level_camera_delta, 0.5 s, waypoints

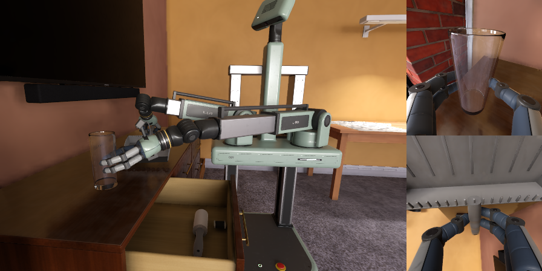R -275 215 1112, -5 67 74, -100 0 -7, 14, tips 0 -15 144, 12 16 146, -12 16 146. L -261 193 558, -88 29 -38, -40 1 92, 54, tips 0 35 145, 12 -36 146, -12 -36 146. Camera 336, 0 20 98, 100 -2 0

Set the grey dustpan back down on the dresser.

R508572510478500498487t500523488i500479490m500481492 L492570505501499500485t500471491i500524495m500523495
